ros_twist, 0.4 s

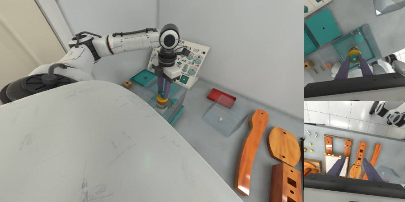R 469 -298 259, 20 6 -98, -28 96 0, 67. L 386 347 182, -1 0 -100, -5 -100 0, 35. Base. Head 54 49. Camera 115 63 570, 38 53 -75, 81 -58 0

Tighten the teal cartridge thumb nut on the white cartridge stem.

right_twist: {linear: {x: 0.000, y: 0.000, z: 0.000}, angular: {x: 0.00, y: 0.00, z: 0.00}}
right_gripper: {position: 0.067}
left_twist: {linear: {x: 0.000, y: 0.000, z: 0.000}, angular: {x: -0.01, y: 0.01, z: 0.00}}
left_gripper: {position: 0.050}
cmd_vel: {linear: {x: 0.000, y: 0.000}, angular: {z: 0.000}}
head: {pan: 0.00, tilt: 0.00}
